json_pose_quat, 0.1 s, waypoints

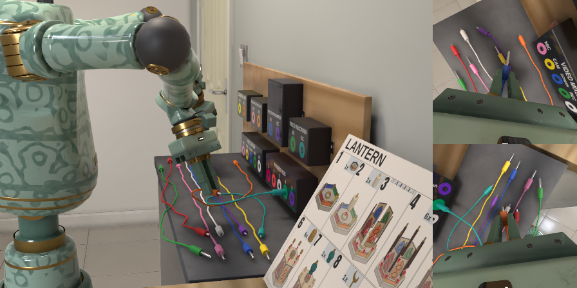R 403 -247 100, 31 -30 -90, -75 -66 -3, 13. L 459 242 112, 28 32 -91, 75 -66 -1, 13. Base. Camera 230 -1344 442, 16 96 -21, 99 -17 0
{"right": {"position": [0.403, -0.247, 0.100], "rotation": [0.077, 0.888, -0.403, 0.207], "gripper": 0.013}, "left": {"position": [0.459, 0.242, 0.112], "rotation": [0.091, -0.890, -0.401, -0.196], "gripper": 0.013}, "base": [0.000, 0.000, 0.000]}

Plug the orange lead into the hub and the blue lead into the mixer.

{"right": {"position": [0.404, -0.224, 0.097], "rotation": [0.065, 0.914, -0.343, 0.209], "gripper": 0.000}, "left": {"position": [0.462, 0.229, 0.117], "rotation": [0.078, -0.914, -0.344, -0.200], "gripper": 0.000}}
